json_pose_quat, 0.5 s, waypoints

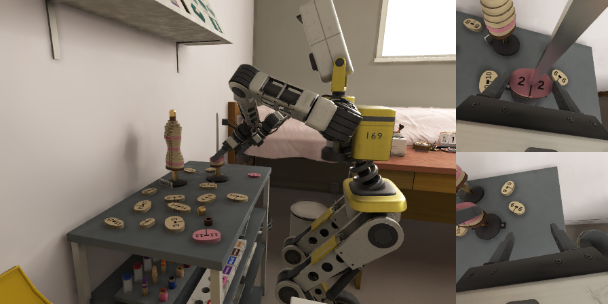R 438 -240 93, 70 12 -71, 17 -99 0, 74. L 495 -67 104, 71 0 -70, 0 -100 0, 85. Base. Camera 128 1033 391, 27 -93 -23, -96 -28 0
{"right": {"position": [0.438, -0.240, 0.093], "rotation": [0.034, -0.921, -0.079, -0.381], "gripper": 0.074}, "left": {"position": [0.495, -0.067, 0.104], "rotation": [0.001, 0.923, -0.002, 0.385], "gripper": 0.085}, "base": [0.000, 0.000, 0.000]}

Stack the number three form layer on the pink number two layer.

{"left": {"position": [0.488, -0.065, 0.107], "rotation": [0.004, 0.925, -0.006, 0.381], "gripper": 0.110}}
